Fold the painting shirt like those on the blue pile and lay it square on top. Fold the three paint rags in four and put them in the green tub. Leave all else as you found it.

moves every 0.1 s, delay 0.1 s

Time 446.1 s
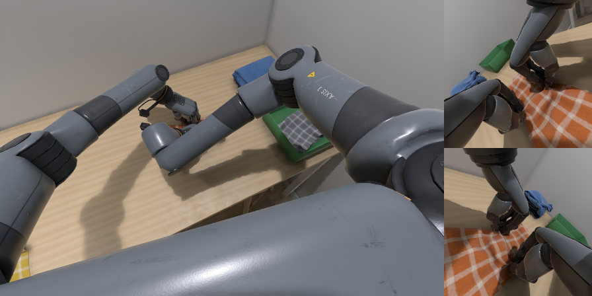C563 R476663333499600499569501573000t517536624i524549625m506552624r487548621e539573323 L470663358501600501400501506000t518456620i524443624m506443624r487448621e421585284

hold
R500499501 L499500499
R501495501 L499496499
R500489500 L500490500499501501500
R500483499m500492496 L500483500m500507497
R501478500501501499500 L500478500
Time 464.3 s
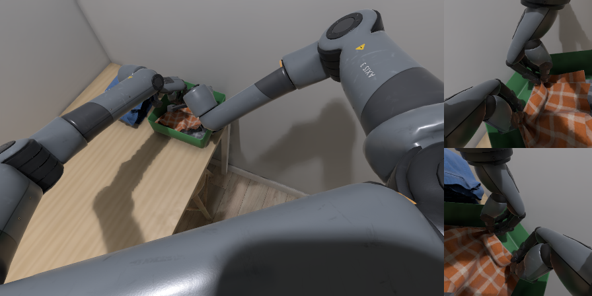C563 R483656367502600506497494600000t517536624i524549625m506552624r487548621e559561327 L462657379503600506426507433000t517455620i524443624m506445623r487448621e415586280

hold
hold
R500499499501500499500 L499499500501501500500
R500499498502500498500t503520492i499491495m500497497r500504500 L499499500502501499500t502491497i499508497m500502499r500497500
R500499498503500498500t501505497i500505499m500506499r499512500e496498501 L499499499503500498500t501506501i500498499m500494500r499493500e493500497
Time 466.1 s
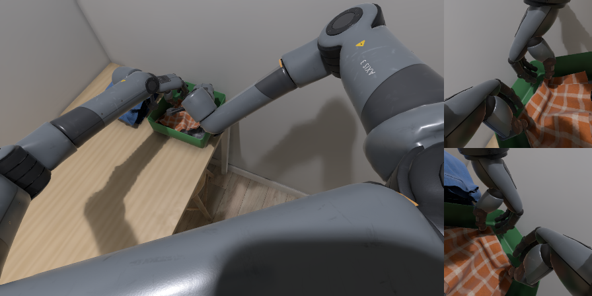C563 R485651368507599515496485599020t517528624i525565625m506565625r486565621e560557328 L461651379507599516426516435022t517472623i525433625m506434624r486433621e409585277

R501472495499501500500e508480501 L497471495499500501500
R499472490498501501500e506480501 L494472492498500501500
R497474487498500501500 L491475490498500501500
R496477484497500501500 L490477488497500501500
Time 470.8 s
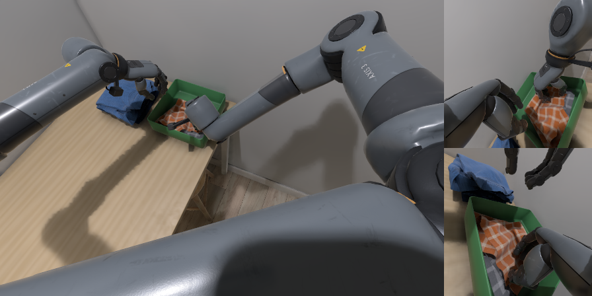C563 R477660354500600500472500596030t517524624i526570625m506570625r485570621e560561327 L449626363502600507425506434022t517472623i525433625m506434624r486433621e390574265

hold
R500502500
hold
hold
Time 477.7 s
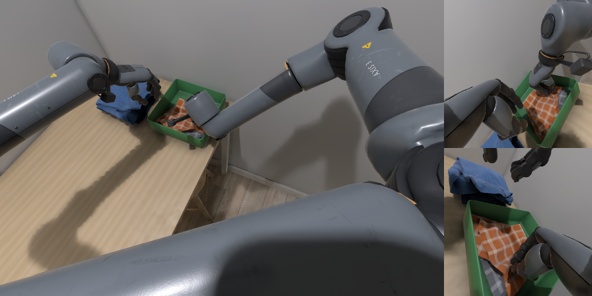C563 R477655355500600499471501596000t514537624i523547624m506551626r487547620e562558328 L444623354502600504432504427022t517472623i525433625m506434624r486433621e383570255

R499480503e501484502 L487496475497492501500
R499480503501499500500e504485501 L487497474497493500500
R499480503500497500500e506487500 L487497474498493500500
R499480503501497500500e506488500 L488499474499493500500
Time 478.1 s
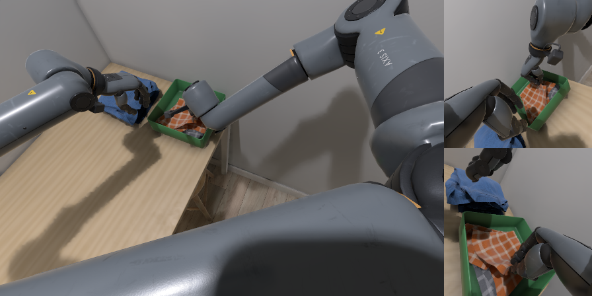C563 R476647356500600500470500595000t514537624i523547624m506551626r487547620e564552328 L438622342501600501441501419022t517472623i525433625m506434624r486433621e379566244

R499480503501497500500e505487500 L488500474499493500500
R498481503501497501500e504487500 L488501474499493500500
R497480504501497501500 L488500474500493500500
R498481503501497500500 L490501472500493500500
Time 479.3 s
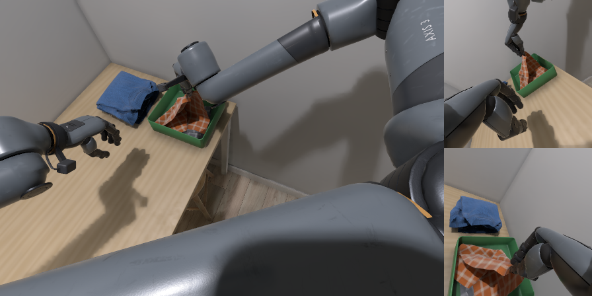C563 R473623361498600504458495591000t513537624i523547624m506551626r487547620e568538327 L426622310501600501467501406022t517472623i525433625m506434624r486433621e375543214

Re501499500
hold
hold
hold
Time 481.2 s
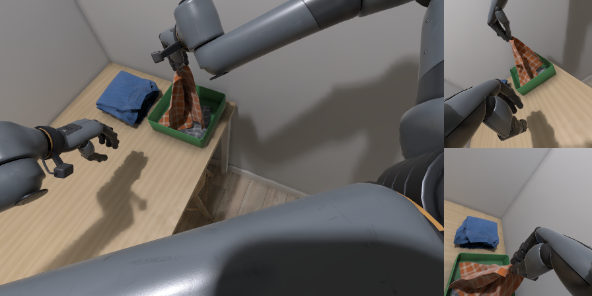C563 R470599361493599510443488581000t513537624i523547624m506551626r487547620e574525323 L426622309501600500468500405022t517472623i525433625m506434624r486433621e376542213

R498469499502493502500 L500500500
R498469499503493503500
R498470498503493503500e509487492
R499470497503493503500e509486491
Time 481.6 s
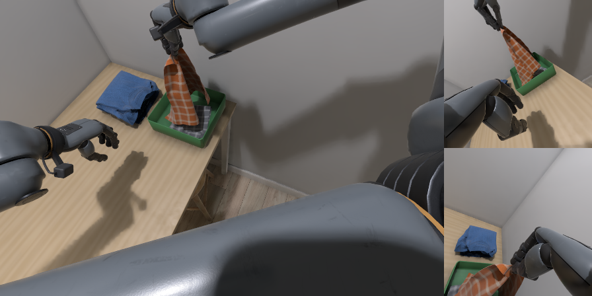C563 R469587361489599513436483575000t513537624i523547624m506551626r487547620e578521320 L426622309501600500468500405022t517472623i525433625m506434624r486433621e376542213

R499469497503493503500
R498469497503493503500
R497469497502493503500
R498470497502493503500
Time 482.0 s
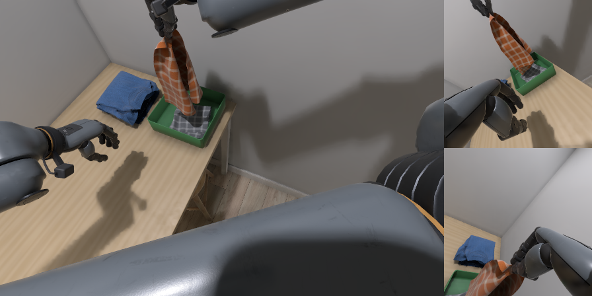C563 R468574360483597516430477567000t513538624i523547624m506551626r487547620e581516316 L426623309501600500468500405022t517472623i525433625m506434624r486433621e376542213

R498470497503493503500
R499473497503494503500
R499476497502495503500e505490492
R499482497501496502500
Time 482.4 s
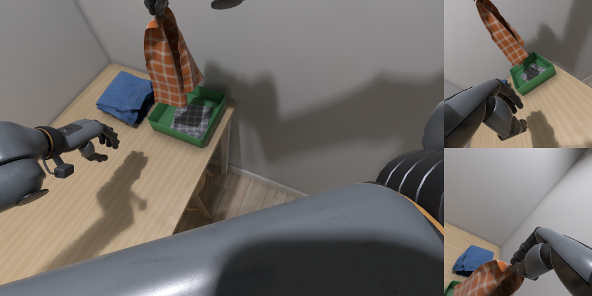C563 R467562359477596518424471559000t513538624i523547624m506551626r487547620e584512313 L426623309501600500468500405022t517472623i525433625m506434624r486433621e376542213

R500487499501497501500
R500493500
R500498500
hold
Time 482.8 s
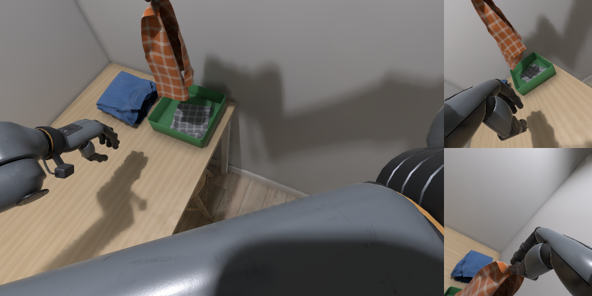C563 R467556358475595518422469555000t513538624i523547624m506551626r487547620e585510311 L426623309501600500468500405022t517472623i525433625m506434624r486433621e376542213

hold
R501500500
hold
hold
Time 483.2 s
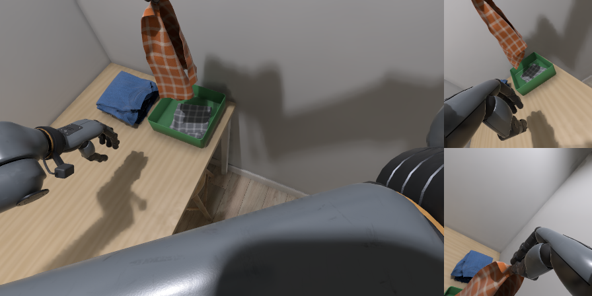C563 R467556358475595518422469555000t513538624i523547624m506551626r487547620e585510311 L426623309501600500468500405022t517472623i525433625m506434624r486433621e376542213

hold
hold
hold
hold
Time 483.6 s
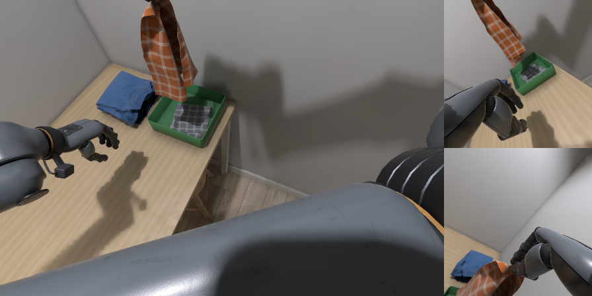C563 R467556358475595518422469555000t513538624i523547624m506551626r487547620e585510311 L426623309501600500468500405022t517472623i525433625m506434624r486433621e376542213

hold
hold
hold
hold
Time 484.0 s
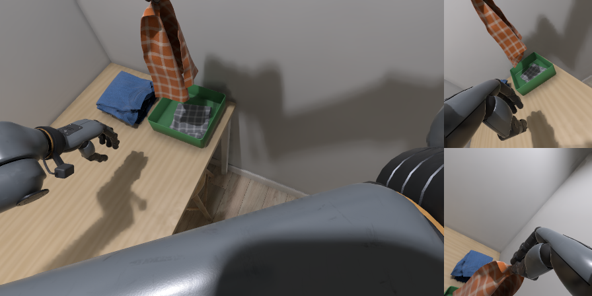C563 R467556358475595518422469555000t513538624i523547624m506551626r487547620e585510311 L426623309501600500468500405022t517472623i525433625m506434624r486433621e376542213

hold
hold
hold
hold
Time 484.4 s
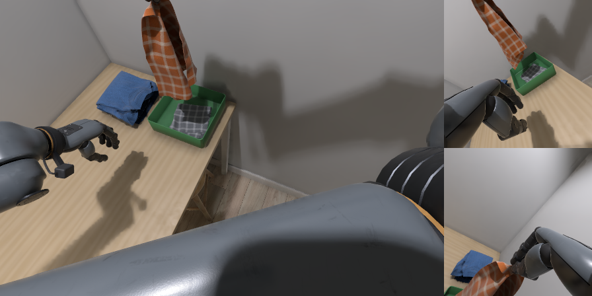C563 R467556358475595518422469555000t513538624i523547624m506551626r487547620e585510311 L426623309501600500468500405022t517472623i525433625m506434624r486433621e376542213

hold
hold
hold
hold
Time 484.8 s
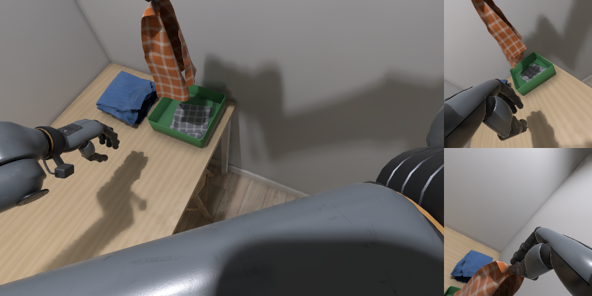C563 R467556358475595518422469555000t513538624i523547624m506551626r487547620e585510311 L426623309501600500468500405022t517472623i525433625m506434624r486433621e376542213

hold
hold
hold
hold
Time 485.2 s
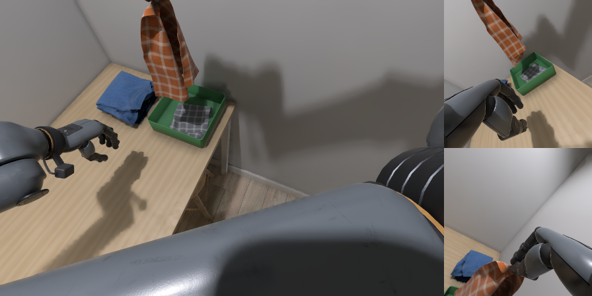C563 R467556358475595518422469555000t513538624i523547624m506551626r487547620e585510311 L426623309501600500468500405022t517472623i525433625m506434624r486433621e376542213

hold
hold
hold
hold
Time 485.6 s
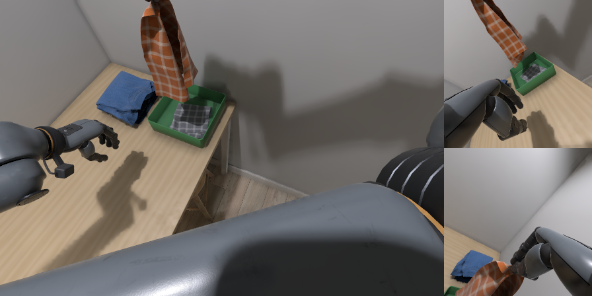C563 R467556358475595518422469555000t513538624i523547624m506551626r487547620e585510311 L426623309501600500468500405022t517472623i525433625m506434624r486433621e376542213

hold
hold
hold
hold
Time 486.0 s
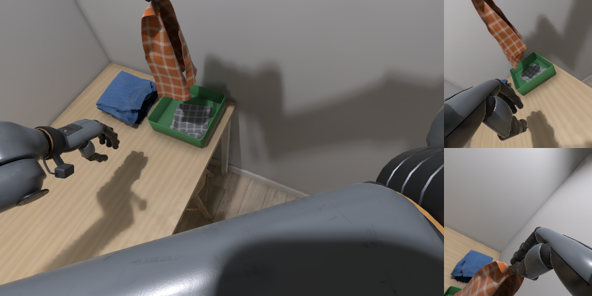C563 R467556358475595518422469555000t513538624i523547624m506551626r487547620e585510311 L426623309501600500468500405022t517472623i525433625m506434624r486433621e376542213

hold
hold
hold
hold
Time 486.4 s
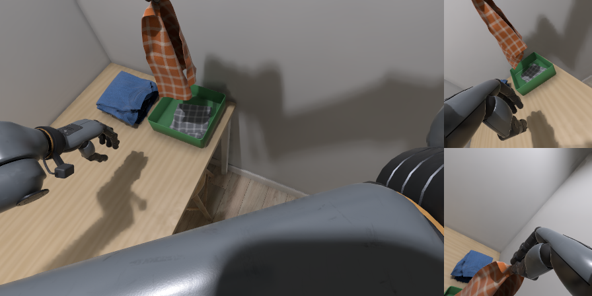C563 R467556358475595518422469555000t513538624i523547624m506551626r487547620e585510311 L426623309501600500468500405022t517472623i525433625m506434624r486433621e376542213

hold
hold
hold
hold
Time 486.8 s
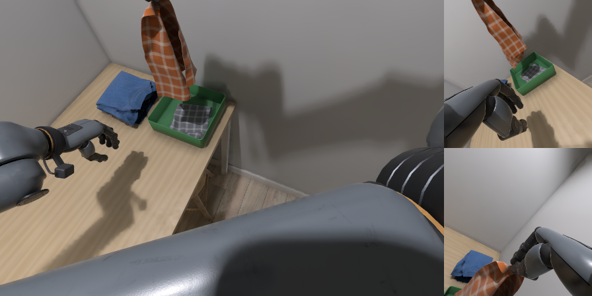C563 R467556358475595518422469555000t513538624i523547624m506551626r487547620e585510311 L426623309501600500468500405022t517472623i525433625m506434624r486433621e376542213

hold
hold
hold
hold
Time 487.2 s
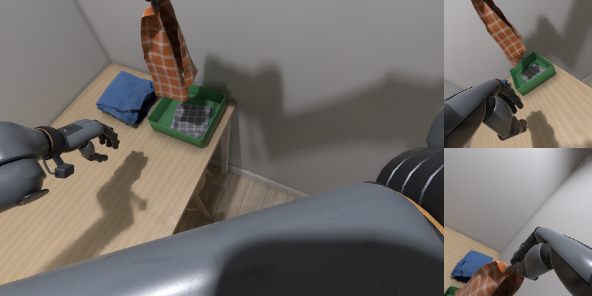C563 R467556358475595518422469555000t513538624i523547624m506551626r487547620e585510311 L426623309501600500468500405022t517472623i525433625m506434624r486433621e376542213

hold
hold
hold
R499500499
B500500505
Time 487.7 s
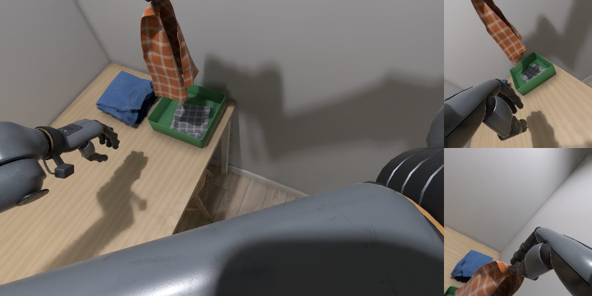C563 R467556358475595518422469555000t513538624i523547624m506551626r487547620e585510311 L426623309501600500468500405022t517472623i525433625m506434624r486433621e376542213

R500500500 B500500515
B500500529
R498500499 L499500499 B500500542
B500500552
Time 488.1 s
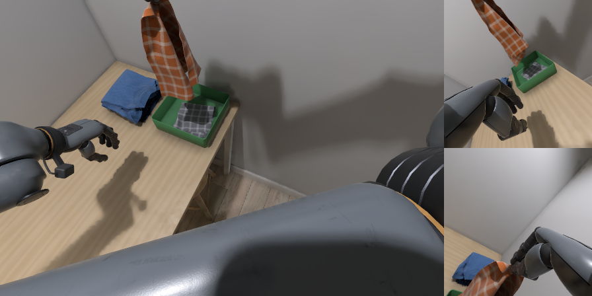C563 R467557358474595518422469555000t513538624i523547624m506551626r487547620e583510312 L426623309500600500468500405022t517472623i525433625m506434624r486433621e375542211

R498499499501499500500 L498500499 B500500560
R499499499 L499500499 B500500567
B500500573
B500500577
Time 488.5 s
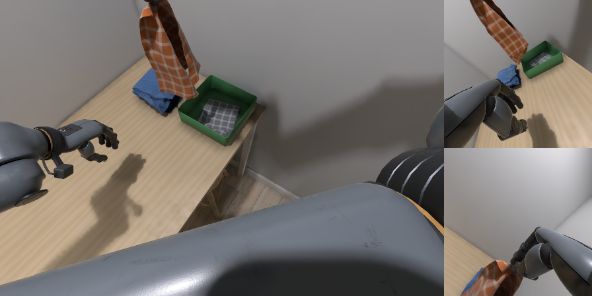C563 R466556358474595518422469554000t513538624i523547624m506551626r487547620e585510311 L426623309501600500468500405022t517472623i525433625m506434624r486433621e376542213

B500500579
R499500500 B500500579
B500500577
B500500573
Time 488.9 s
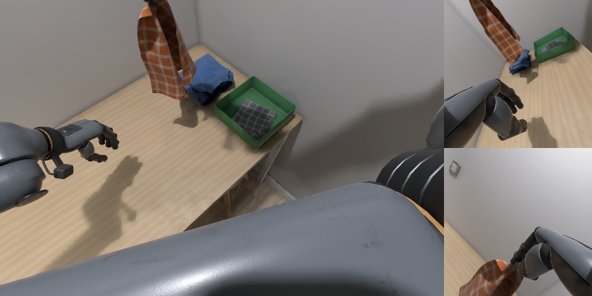C563 R466557358474595518422469554000t513538624i523547624m506551626r487547620e582510314 L426623309501600500468500405022t517472623i525433625m506434624r486433621e376542209

B500500566
B500500558
B500500548
R502499500 B500500538
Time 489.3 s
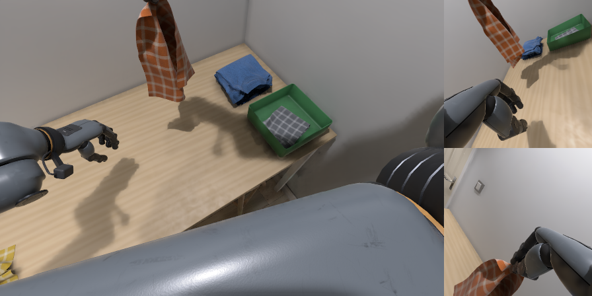C563 R466557358474595518422469554000t513538624i523547624m506551626r487547620e584510313 L426623309501600500468500405022t517472623i525433625m506434624r486433621e376542211

B500500526
R502500500 L501500501 B500500514
R502500500 L502500501
R502500501
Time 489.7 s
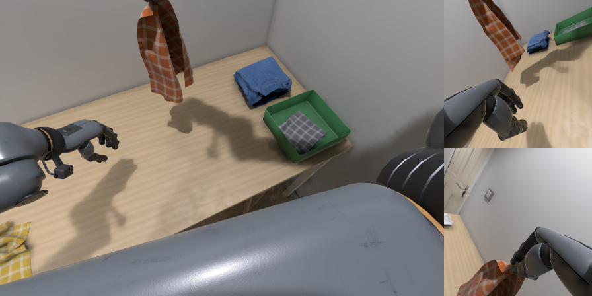C563 R466556358474595518422469554000t513538624i523547624m506551626r487547620e586510311 L426623309501600500468500405022t517472623i525433625m506434624r486433621e376542214

hold
hold
hold
hold
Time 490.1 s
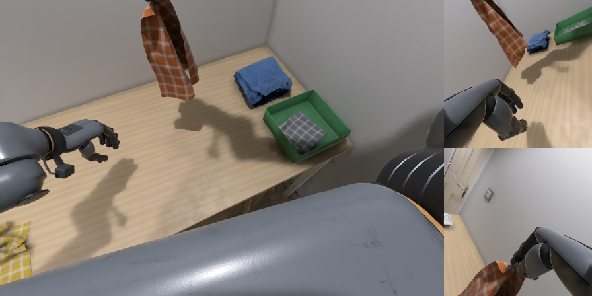C563 R466556358474595518422469554000t513538624i523547624m506551626r487547620e585510311 L426623309501600500468500405022t517472623i525433625m506434624r486433621e375542213

hold
hold
hold
hold
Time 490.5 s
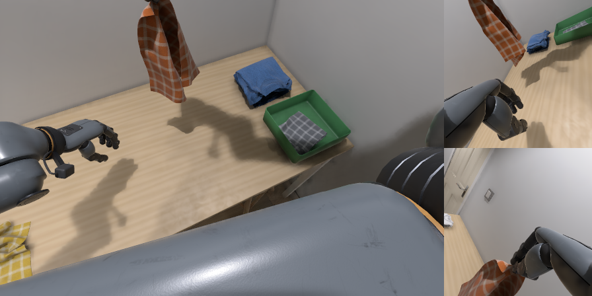C563 R467556358474595518422469554000t513538624i523547624m506551626r487547620e585510311 L426623309501600500468500405022t517472623i525433625m506434624r486433621e375542213

hold
hold
hold
hold
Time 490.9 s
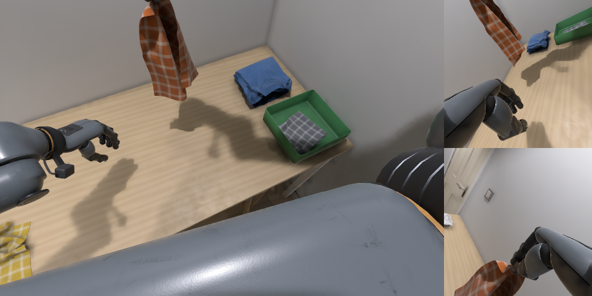C563 R467556358474595518422469554000t513538624i523547624m506551626r487547620e585510311 L426623309501600500468500405022t517472623i525433625m506434624r486433621e376542213

hold
hold
hold
hold
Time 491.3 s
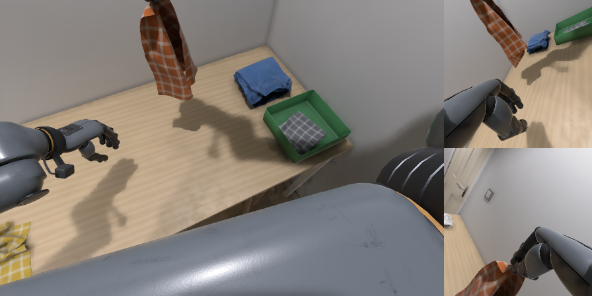C563 R466556358474595518422469554000t513538624i523547624m506551626r487547620e585510311 L426623309501600500468500405022t517472623i525433625m506434624r486433621e376542213

hold
hold
hold
hold
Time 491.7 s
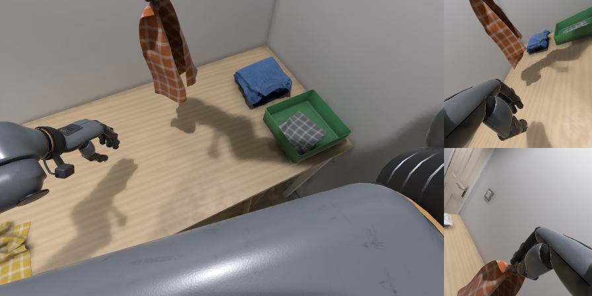C563 R466556358474595518422469554000t513538624i523547624m506551626r487547620e585510311 L426623309501600500468500405022t517472623i525433625m506434624r486433621e376542213

hold
hold
hold
hold
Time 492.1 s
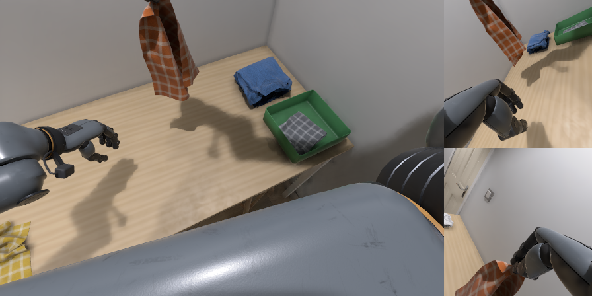C563 R466556358474595518422469554000t513538624i523547624m506551626r487547620e585510311 L426623309501600500468500405022t517472623i525433625m506434624r486433621e376542213

hold
hold
hold
hold
